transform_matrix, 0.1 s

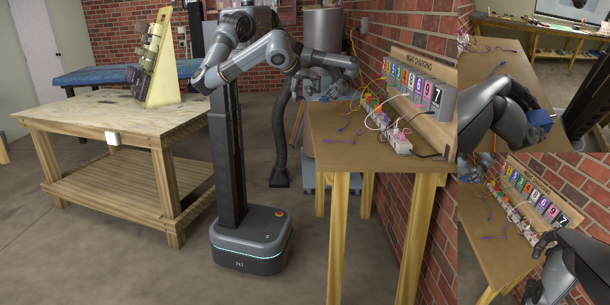R 421 -431 1141, 2 17 -99, 70 70 14, 20, tips 17 21 108, 26 71 109, 6 44 74, -13 40 66. L 375 345 948, -70 -12 -70, -24 97 8, 25, tips 16 -24 123, 25 -66 125, 6 -65 125, -14 -42 57. Base. Camera 655 -1567 1438, -40 83 -39, 91 41 -8
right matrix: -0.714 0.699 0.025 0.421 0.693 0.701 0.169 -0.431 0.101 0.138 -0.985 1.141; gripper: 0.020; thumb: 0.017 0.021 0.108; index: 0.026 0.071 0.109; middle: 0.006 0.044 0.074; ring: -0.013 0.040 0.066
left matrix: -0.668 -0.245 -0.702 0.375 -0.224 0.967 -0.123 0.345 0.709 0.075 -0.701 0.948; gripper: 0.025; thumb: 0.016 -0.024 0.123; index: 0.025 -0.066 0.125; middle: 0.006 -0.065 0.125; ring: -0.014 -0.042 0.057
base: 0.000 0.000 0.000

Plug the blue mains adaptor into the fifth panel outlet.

right matrix: -0.714 0.700 0.025 0.421 0.693 0.701 0.169 -0.432 0.101 0.138 -0.985 1.140; thumb: 0.017 0.021 0.107; ring: -0.013 0.041 0.066
left matrix: -0.644 -0.221 -0.732 0.399 -0.336 0.942 0.011 0.328 0.687 0.253 -0.681 0.968; gripper: 0.011; thumb: 0.020 -0.056 0.111; index: 0.023 -0.047 0.118; middle: 0.006 -0.049 0.118; ring: -0.013 -0.042 0.056
